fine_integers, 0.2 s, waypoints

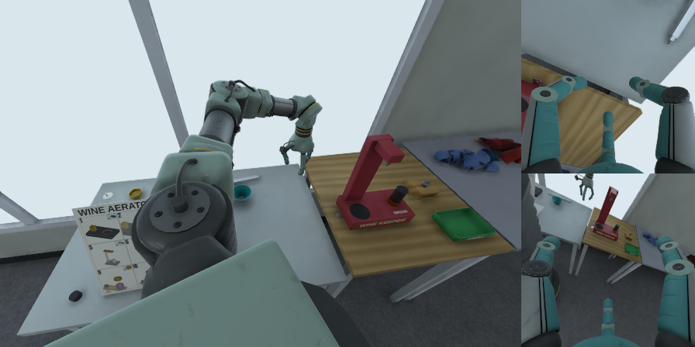R 362 -295 438, 39 82 -42, 89 -46 -5, 142, tips 0 -82 147, 71 41 147, -71 41 147. L 472 554 142, -1 0 -100, -63 78 0, 71, tips 0 43 146, 38 -21 147, -38 -22 147. Base. Head 63 44. Camera 62 73 687, 32 64 -70, 89 -45 0
36150,-29480,43799,-19286,-11334,-11883,14210,0,-8182,14668,7069,4080,14675,-7070,4080,14674,47182,55365,14151,10491,-29557,-36,7062,0,4324,14646,3750,-2150,14658,-3774,-2155,14653,0,0,0,11026,7689

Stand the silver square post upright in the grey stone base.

36104,-29450,43830,-19283,-11346,-11895,14210,0,-8180,14669,7068,4079,14675,-7068,4079,14675,47146,55386,14155,10493,-29567,-12,7095,0,4278,14645,3752,-2175,14661,-3853,-2200,14656,4,1,5,11020,7688
